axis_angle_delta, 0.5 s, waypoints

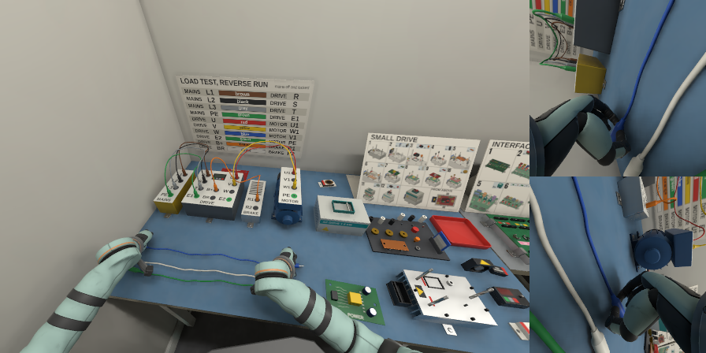R 357 -145 0, -9 -50 -86, 98 -20 1, 1, tips 14 28 89, 16 48 91, 6 36 54. L 484 375 0, 11 49 -86, -98 21 -1, 1, tips 14 -28 89, 16 -47 90, 5 -36 58. Base. Head -7 36. Camera 130 -11 603, 75 -10 -66, -12 -99 1

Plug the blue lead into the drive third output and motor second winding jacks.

right position: 0.1 0.5 3.1; rotation: -0.39 0.91 0.16 0.3; gripper: 0.0; thumb: 0.2 0.7 -0.3; index: 0.2 -1.0 -0.5; middle: 0.0 0.2 -0.3
left position: -0.1 -0.2 2.9; rotation: 0.28 0.96 0.02 0.4; gripper: 0.0; thumb: 0.1 -1.0 -0.4; index: 0.2 1.2 -0.6; middle: 0.0 0.0 -0.4
base: 0.0 0.0 0.0
